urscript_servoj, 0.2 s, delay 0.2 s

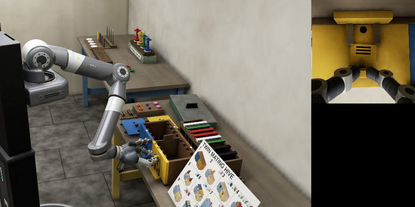R joints 12 106 -44 115 54 -138 13, 414 -396 108, 90 -28 -33, 32 94 7, 8, tips 0 -17 175, 30 95 176, 0 14 178, -30 95 176. Torso joints 931. Base. Camera -535 -1441 1083, 60 67 -44, 76 -64 6
servoj([0.2075, 1.8478, -0.7714, 1.9986, 0.9428, -2.4151, 0.2355])
rq_move(241)
set_thumb([0.000, -0.017, 0.175])
set_index([0.030, 0.095, 0.176])
set_middle([0.000, 0.014, 0.178])
set_ring([-0.030, 0.095, 0.176])
set_torso([0.931])
set_base([0.000, 0.000, 0.0000])

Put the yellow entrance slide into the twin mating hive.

servoj([0.1872, 1.8638, -0.7651, 1.9942, 0.9574, -2.3872, 0.1937])
rq_move(255)
set_thumb([0.000, -0.005, 0.170])
set_index([0.030, 0.095, 0.175])
set_middle([0.000, -0.005, 0.169])
set_base([0.000, 0.000, 0.0001])
